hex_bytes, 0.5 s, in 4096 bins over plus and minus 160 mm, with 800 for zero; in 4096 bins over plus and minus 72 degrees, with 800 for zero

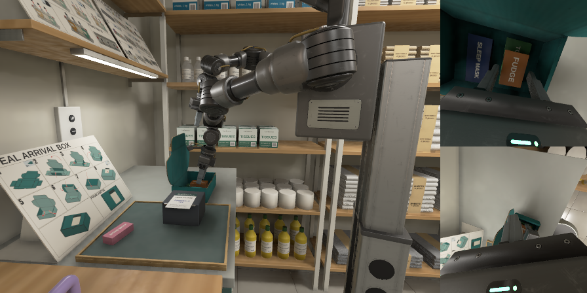R -115 98 1153, -26 95 20, 91 17 38, 0. L -88 344 1026, -26 97 4, 15 0 99, 59. Base. Camera 396, 0 18 98, 100 -1 0

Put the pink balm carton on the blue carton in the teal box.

800800800800800800FFF8213425C085C7CB6607C8800800800
